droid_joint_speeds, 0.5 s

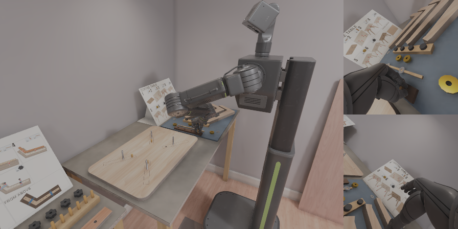R joints 84 93 -121 140 -24 -33 98, 419 -282 188, 49 15 -86, 82 25 52, 81, tips 13 -10 103, 18 89 104, 3 90 105, -11 90 102, -24 88 86. L joints 68 22 -117 120 13 -69 94, 354 -43 35, 0 -1 -100, -87 48 0, 1, tips 13 -32 104, 20 -43 105, 5 -47 106, -8 -34 52, -17 -33 46. Torso joints 756. Base. Camera -43 958 605, 47 -79 -39, -86 -51 -1

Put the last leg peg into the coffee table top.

[0.00, 0.00, 0.00, 0.00, 0.00, 0.00, 0.00, 0.00, 0.000, 0.000, 0.000, 0.000, 0.000, 0.000, 0.000, 0.000, 0.000, 0.000, 0.000, 0.000, 0.000, 0.000, 0.000, 0.25, 0.13, 0.09, 0.29, 0.25, -0.09, -0.06, 1.00, 0.000, 0.000, 0.000, 0.000, 0.000, 0.000, 0.000, 0.000, 0.000, 0.000, 0.000, -0.003, -0.001, 0.000, -0.003, 0.001, 0.000, 0.000, 0.000]
